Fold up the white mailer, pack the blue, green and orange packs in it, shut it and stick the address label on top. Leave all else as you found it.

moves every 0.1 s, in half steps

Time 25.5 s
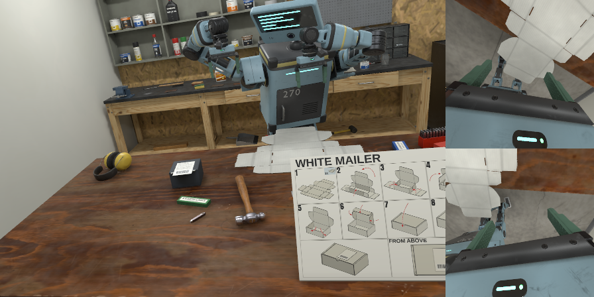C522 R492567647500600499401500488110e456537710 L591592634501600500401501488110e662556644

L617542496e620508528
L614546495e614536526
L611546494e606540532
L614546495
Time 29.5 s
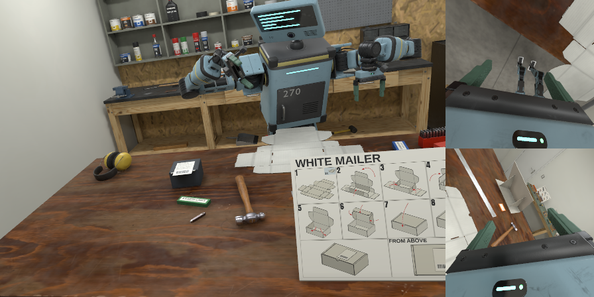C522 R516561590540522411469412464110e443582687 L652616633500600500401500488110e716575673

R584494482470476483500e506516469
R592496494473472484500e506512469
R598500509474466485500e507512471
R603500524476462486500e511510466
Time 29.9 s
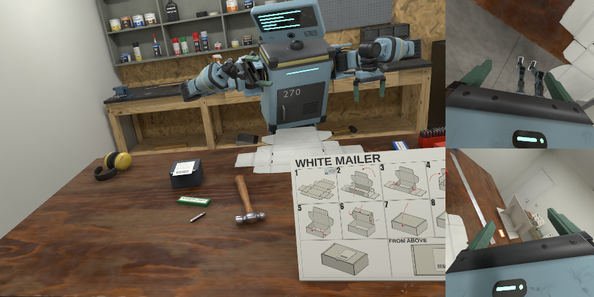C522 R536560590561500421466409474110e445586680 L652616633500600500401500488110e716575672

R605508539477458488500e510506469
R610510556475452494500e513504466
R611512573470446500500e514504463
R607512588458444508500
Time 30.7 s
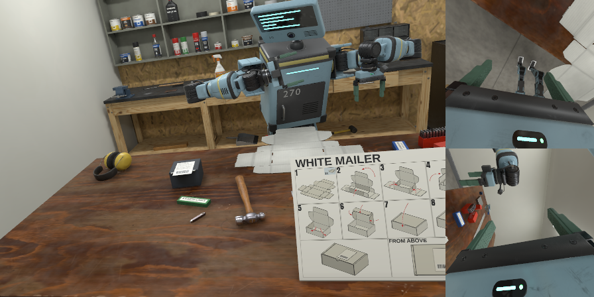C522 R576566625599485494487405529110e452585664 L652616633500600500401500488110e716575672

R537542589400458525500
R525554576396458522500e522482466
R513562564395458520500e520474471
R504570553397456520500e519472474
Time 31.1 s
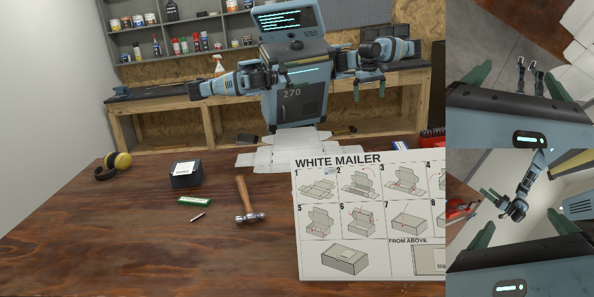C522 R581579641596510528481450584110e457582657 L652616633500600500401500488110e716575672

R493576538403454519500e522472475
R485582524408452519500e522476475
R476580511413450521500e522478475
R469578499418450523500e523476477
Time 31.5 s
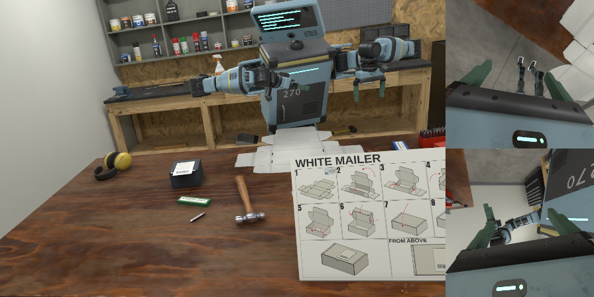C522 R577596645578547541451506587110e461577652 L652616633500600500401500488110e716575672

R461570487425450523500e522472481
R457566477434450523500e519470485
R454560470439452525500e521474484
R451552465446454526500e518474487
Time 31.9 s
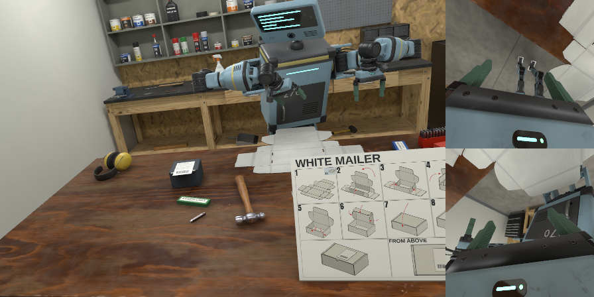C522 R567610640553577534421530553110e465571649 L652617633500600500401500488110e716575672

R452542460451456528500e515476489
R453528458455458527500e516474491
R453528458464462527500e516478491
R454516457468466525500e513478494
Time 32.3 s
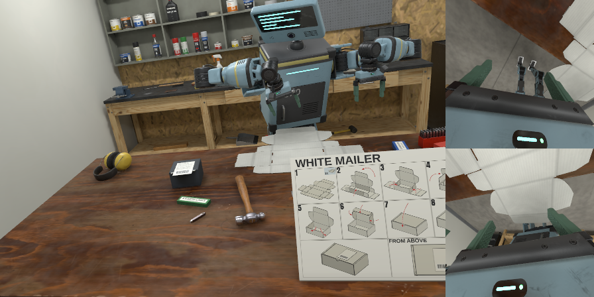C522 R557616630528594520405524518110e468566647 L652616633500600500401500488110e716575672

R458510460472470526500e511480495
R462508464476474524500e513482494
R466504467478478521500
R470498472484482518500
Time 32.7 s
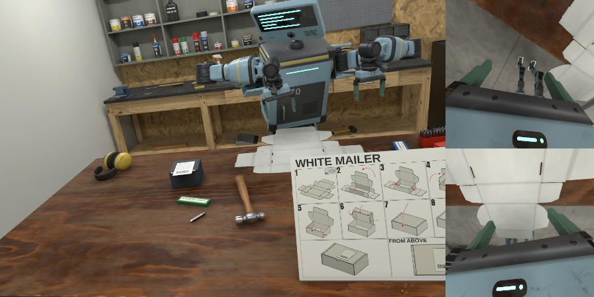C522 R549617623510599507401510496110e471562646 L652616633500600500401500488110e716575673

R475500478488484516500
R481498482490488513500
R487498486493492510500
R491498491496496506500
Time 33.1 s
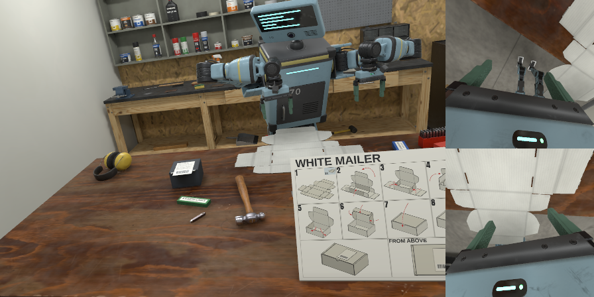C522 R545616619501600501401501488110e472561646 L652616633500600500401500488110e716575673

hold
hold
R510532502500500500460 L493532499500500500460
R517564503500498500460 L485564496500500500460
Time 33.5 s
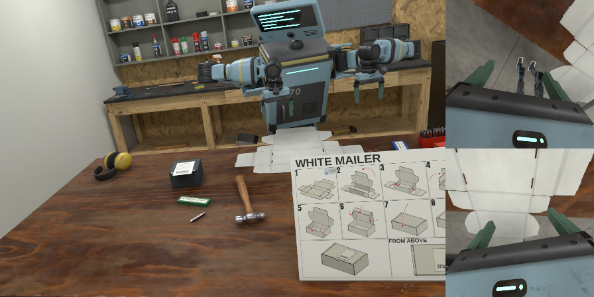C522 R546621619500600500401500488103e473562645 L651621633500600500401500487094e716576672

R519578503500498500460e513524481 L481580496500500500460
R518568501497500499460e513520485 L482572495500500500460
R512542501497500499460e509512490 L488546499500500500460
R505514502499500498460 L496514500498500501460
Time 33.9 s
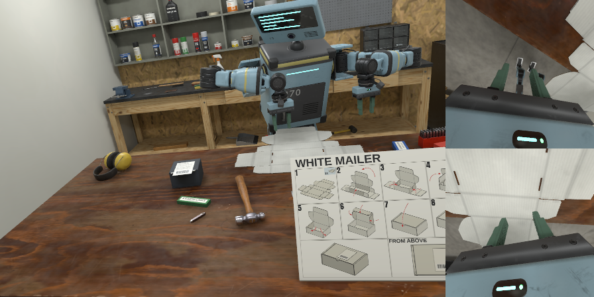C522 R549632619500600499401500487045e475566641 L648633631500600500401500487037e715583669

R500500500500500500460 L501498502498500501460
R498502501502500499462 L501502502500500500470
R500500500500500500500
hold
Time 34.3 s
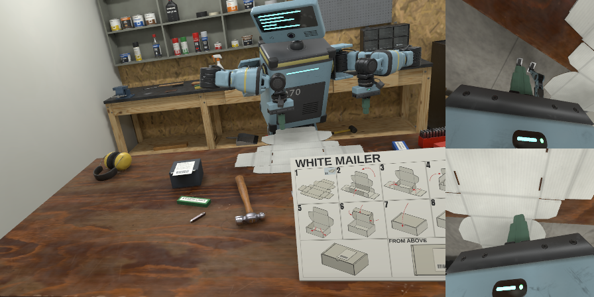C522 R549633619500600500401500487000e475566641 L648633632500600500401500487000e715583670

hold
hold
B500500496
B501498482
B503496464
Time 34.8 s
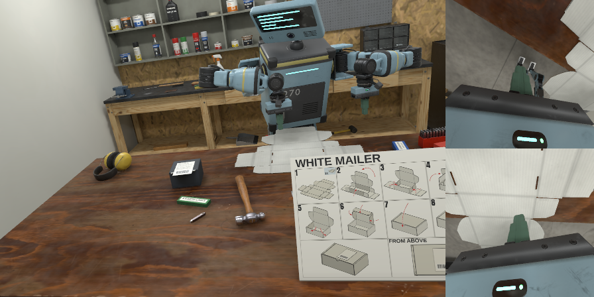C522 R546633621500600499400500490000e473566643 L644633629500600499400500491000e714583667

B504494449
B505493440
L500500500 B505493437
B505493441
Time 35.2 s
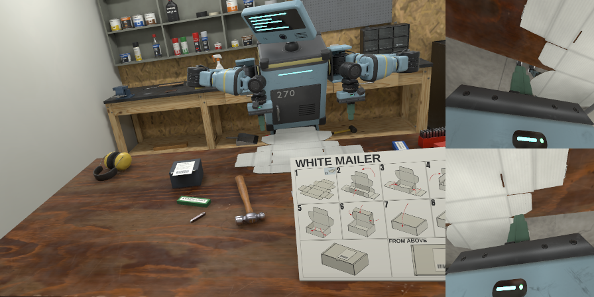C522 R524633627500600500400500508000e459566661 L623633618500600500400500509000e699583644

B504494452
B502496468
B501499486
hold
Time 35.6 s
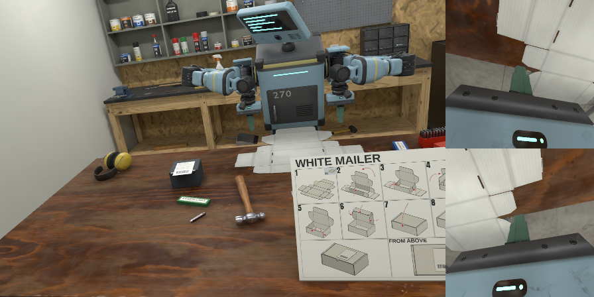C522 R515633631500600499401500516000e451566673 L613633614500600500401500517000e689583631

hold
hold
hold
hold
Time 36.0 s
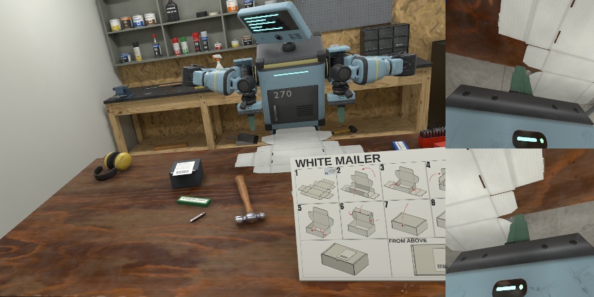C522 R516633631500600500401500516000e451566673 L614633615500600500401500516000e689583632

hold
hold
hold
hold
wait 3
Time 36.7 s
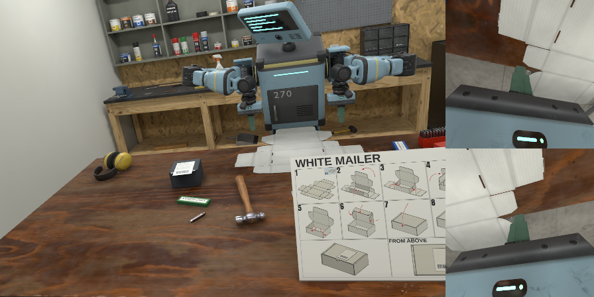C522 R516633631500600500401500516000e451566673 L614633614500600500401500516000e689583632

R498516495 L499518494
R489552481500502500500 L497554484
R486582473 L497586479500502500500
R490592478500502500500 L498598481
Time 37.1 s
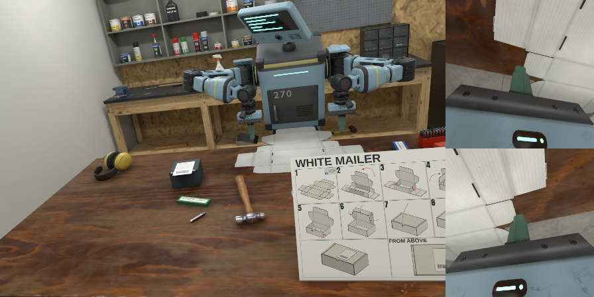C522 R514645627500600500401500517000e451571671 L613646611500600500401500517000e688588631

R495580489500502500500 L500586489
R498558496 L501560497500500500500
R500534500 L500534500
R498518501 L500516500
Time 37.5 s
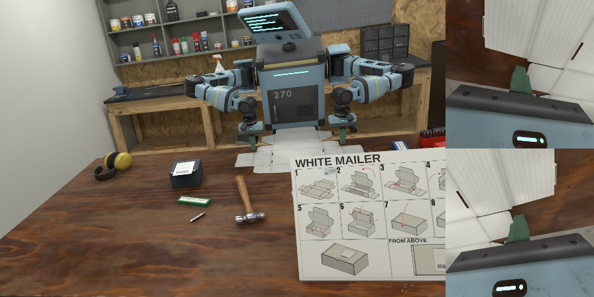C522 R514656626500600500402500517000e452578668 L613657611500600500401500517000e688594631

L500508500
R500504500 L500504500
L500504500
hold
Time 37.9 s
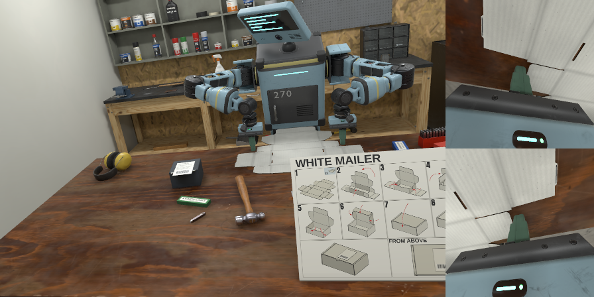C522 R513657626500600500402500517000e452579668 L613658611500600500401500517000e688595631

hold
R500502500
hold
R500504500
R500504500
R500504500
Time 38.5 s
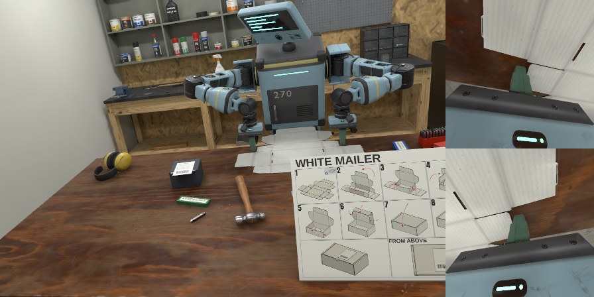C522 R513657626500600500402500517000e452579668 L613658611500600500401500517000e688595631

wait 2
R504504498 L488502503
R508504499 L478500505
R510504498 L479490503
L489478500
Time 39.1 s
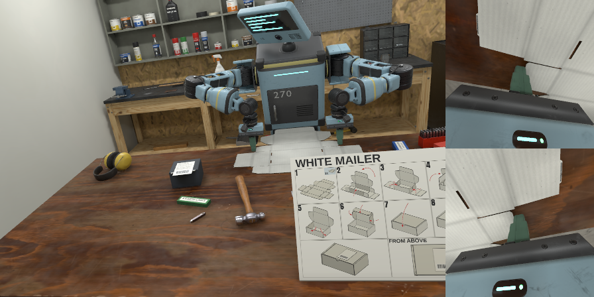C522 R514657626500600500402500518000e453579668 L610657611500600500402500517000e685595630

L492466501
L486460502
L477458503
L469458505
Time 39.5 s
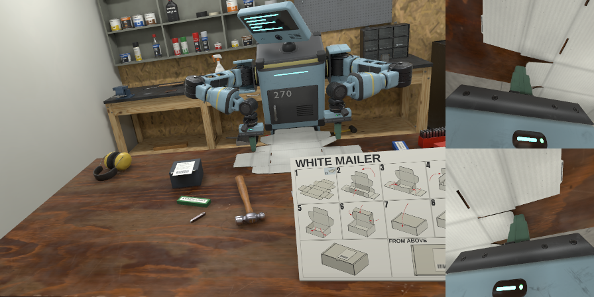C522 R514657626499600500402499518000e453579667 L608649612501600500401501517000e683592628

L453464508
L439476512
L425498514
L419524514
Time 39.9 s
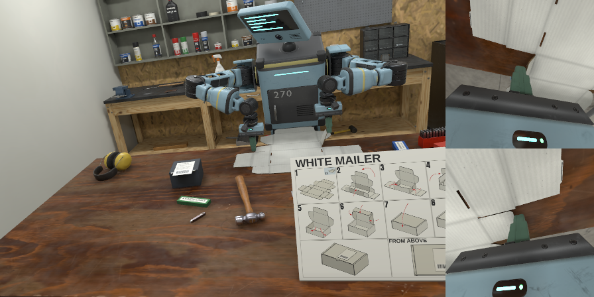C522 R514657626499600500402499518000e453579667 L597643614501600500401501517000e673590623

L432540510e438516479
L451548509
L470554507
L484552503
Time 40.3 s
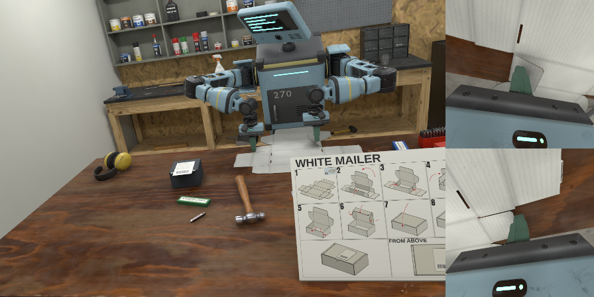C522 R514657626499600500402499518000e453579667 L586653616500600500401500517000e663594620

R508504499 L496534500
R512504497 L500514500
R512504497
hold
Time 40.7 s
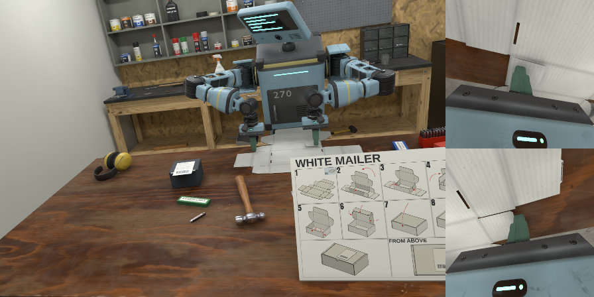C522 R514657626499600500402499518000e453579667 L585656616500600499401500517000e662596620

hold
R512492497
R514478496
R520466496
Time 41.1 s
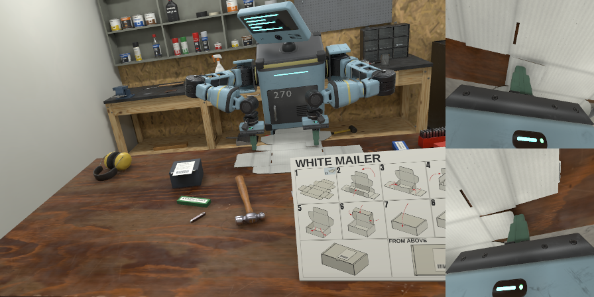C522 R515655626499600500402499518000e454578667 L585656616500600500401500517000e662596620

R524460496
R532458494
R540460491
R556466488
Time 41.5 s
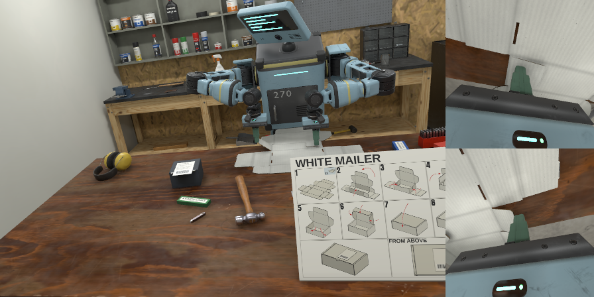C522 R520645625498600500402498518000e456574665 L585656616501600499401501517000e662596620

R570478484e545484458
R580502484e553490452
R576516484e557502451
R562532486
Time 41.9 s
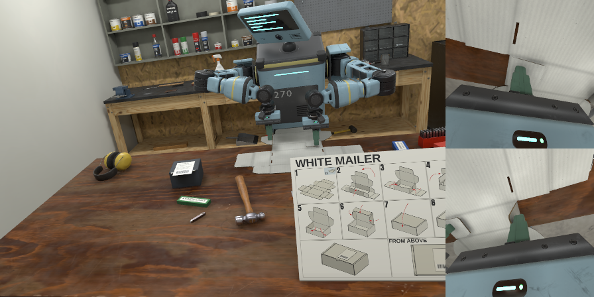C522 R536646622500600500402500517000e466572656 L585656616500600500401500517000e662596620

R546550490 L504502498
R530554493500500500500 L532470488
R516554497 L566436471
R506534499 L583440441
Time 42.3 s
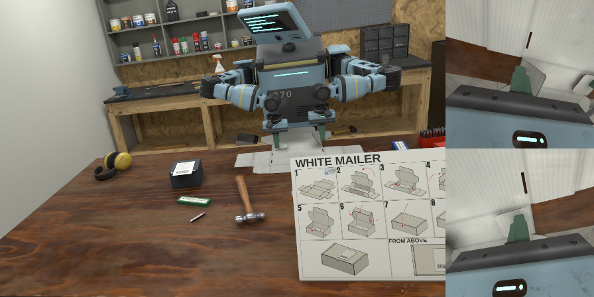C522 R542656621500600500402500517000e473578650 L594648611500600499401500517000e669593621

R496506500 L578472415
R465472500 L549498388
R429438497 L522510372
R402442476 L505514369e452498482
